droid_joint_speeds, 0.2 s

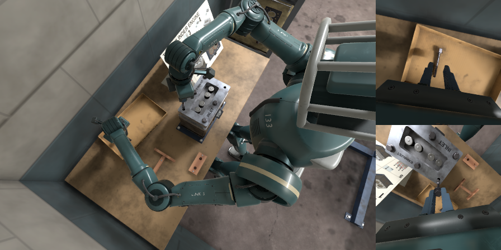R joints 110 -3 -82 74 -72 102 -147, 406 91 318, 0 0 -100, -74 68 0, 16. L joints 72 39 -72 65 -111 74 21, 636 305 74, 29 -2 -96, -5 -100 0, 26. Torso joints 353. Base. Camera 230 339 898, 17 -27 -95, -86 -52 -1

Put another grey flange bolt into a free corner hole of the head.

[-0.08, 0.02, -0.05, 0.11, -0.05, -0.08, 0.06, 1.00, 0.00, 0.00, 0.00, 0.00, 0.00, 0.00, 0.00, 0.76, 0.000, 0.000, 0.000, 0.00]
